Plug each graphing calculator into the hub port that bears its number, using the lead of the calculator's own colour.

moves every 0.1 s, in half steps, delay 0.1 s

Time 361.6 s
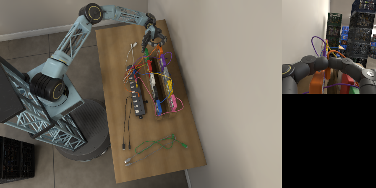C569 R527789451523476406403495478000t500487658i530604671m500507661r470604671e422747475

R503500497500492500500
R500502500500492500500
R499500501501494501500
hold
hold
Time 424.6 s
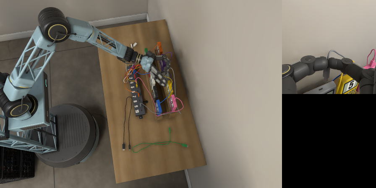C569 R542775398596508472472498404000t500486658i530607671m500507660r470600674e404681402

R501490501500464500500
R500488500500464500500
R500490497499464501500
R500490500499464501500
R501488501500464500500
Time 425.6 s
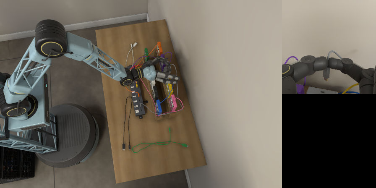C569 R542770400594508534534496406000t500486658i530607671m500507660r470600674e409671377

R500500500500464500500
R501500501500464500500
R503500500500464500500
R503500500500464500500
R503500500500464500500
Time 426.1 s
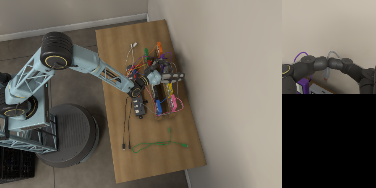C569 R543770401579509561561495421000t500486658i530607671m500507660r470599674e416673364

R501502499500466500500
R500500500500478500500
R499500499
hold
R500500500500498500500
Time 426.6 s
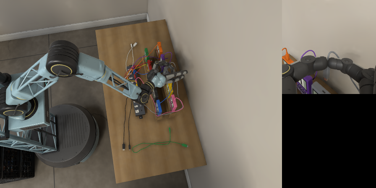C569 R542770402566509575575495434000t500486658i530607671m500507660r470600674e421677358

hold
hold
Rr500495503
Rr500495502
Rr500494503
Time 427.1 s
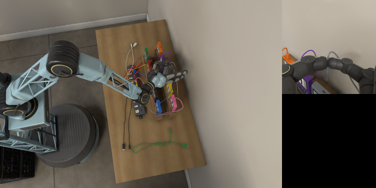C569 R543770402565509575576495435000t500486658i530607671m500507660r470597675e421678357

Rr500494503
Rr500494503
Rr500494503
Rr500494502
Rr500494502
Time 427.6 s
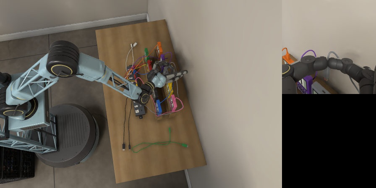C569 R543770402565509575576495435000t500486658i530607671m500507660r470588679e421678357

Rr500493502
hold
hold
Rr500502499
Rr500493502
Rr500493502
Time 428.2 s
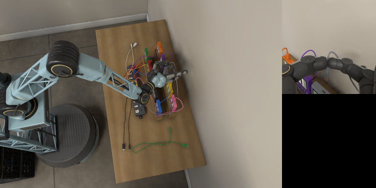C569 R543770402565509575576495435000t500486658i530607671m500507660r470582681e421678357

hold
Rr500493502
Rr500493501
Rr500493501
Rr500495501
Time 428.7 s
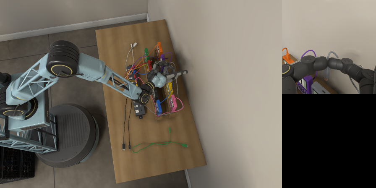C569 R543770402565509575576495435000t500486658i530607671m500507660r470570684e421678357

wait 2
Rr500502499
Rr500498500
hold
Rr500496500
hold
Rr500497500
Rr500497500
hold
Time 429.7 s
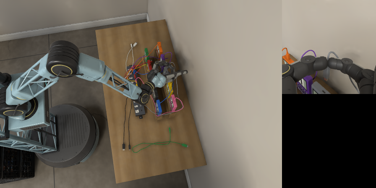C569 R543770402565509575576495435000t500486658i530607671m500507660r470561684e421678357

hold
Rr500500499
Rr500493501
Rr500493500
Rr500493500
Rr500493500
Rr500493500
Rr500493500
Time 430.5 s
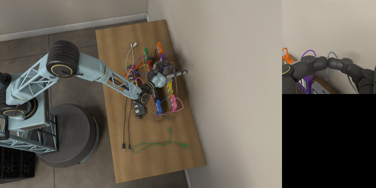C569 R543770402565509575576495435000t500486658i530607671m500507660r470552684e421678357

Rr500493500
hold
hold
hold
R501514501501498499500e510514507
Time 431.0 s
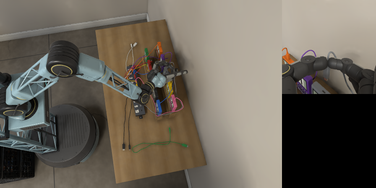C569 R543770402565509575576495435000t500486658i530607671m500507660r470544685e421678357

R503528503503498497500
R504534504504496499500
R503532503504496499500
R503530503504496499500
R501530504504496499500
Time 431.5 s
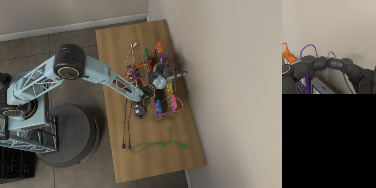C569 R543777403563506577578495437000t500486658i530607671m500507660r470544685e426683358

R501524501504498499500
R501518501504498499500
R501510501
hold
hold
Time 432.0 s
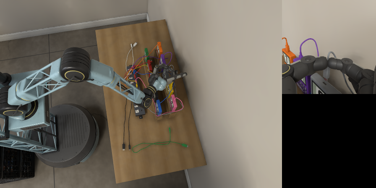C569 R544782403561504579579496439000t500486658i530607671m500507660r470543685e430689357

hold
hold
R499506499
R497512500
R500512500
R500510500
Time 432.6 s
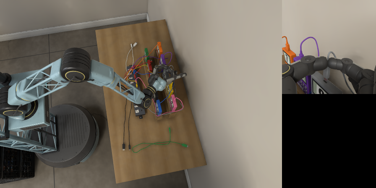C569 R544783403561504579579496439000t500486658i530607671m500507660r470543685e431690357

R500506500
hold
hold
hold
R497500500
hold
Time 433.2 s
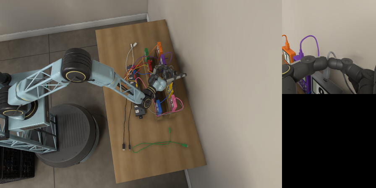C569 R544784403561504579579496439000t500486658i530607671m500507660r470543685e431690357

R500504500
R500506500
R499506499
hold
hold
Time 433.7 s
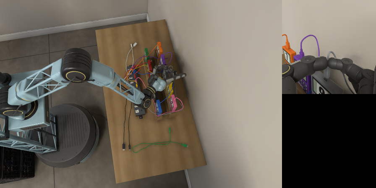C569 R543784403561504579579496439000t500486658i530607671m500507660r470543685e431690357

hold
R500504500
hold
hold
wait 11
R500500500
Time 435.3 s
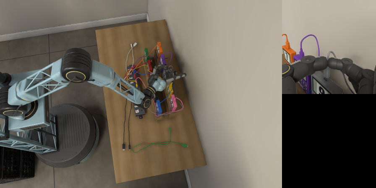C569 R543785403561504579579495439000t500486658i530607671m500507660r470543685e431690357

R500496500
R499496499
R497498500
R497502500
hold
